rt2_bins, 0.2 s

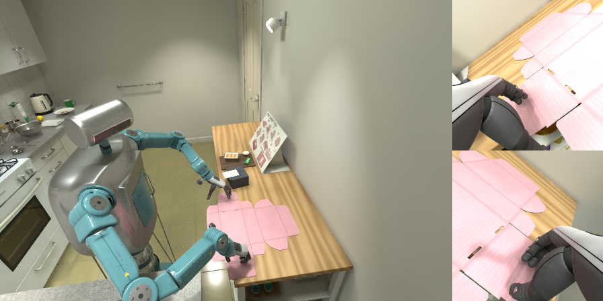R 505 -238 30, -17 14 -98, 98 3 -17, 40, tips 15 19 124, 21 74 125, 5 74 125. L 470 145 33, -10 -14 -99, -99 0 10, 96, tips 15 12 123, 21 -106 124, 4 -107 126. Base. Camera 454 -798 911, 7 85 -52, 99 -12 -6

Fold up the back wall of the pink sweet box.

0 136 127 137 148 125 121 174 128 132 128 128 124 128 127 124 128 129 97 138 120 119 144 0 128 128 128 128 128 128 128 128 128 128 128 128
